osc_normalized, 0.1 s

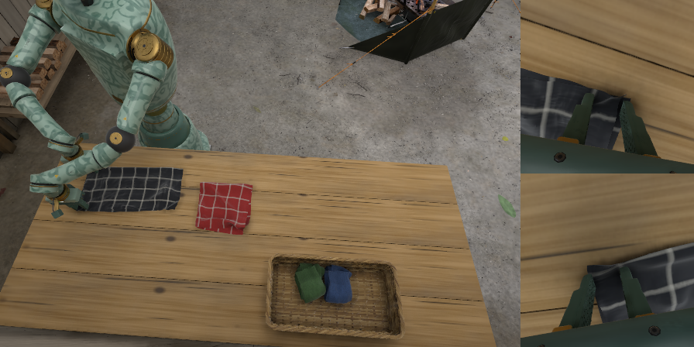R 444 60 797, -1 1 -100, -54 84 1, 31. L 584 148 797, -3 4 -100, 54 -84 -5, 33. Base. Camera 597 979 1900, -41 -24 -88, -52 85 1

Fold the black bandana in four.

[0.002, -0.001, -0.008, 0.000, 0.000, 0.000, 0.44, -0.001, 0.004, -0.014, 0.000, 0.000, 0.000, 0.41, 0.000, 0.000, 0.000]
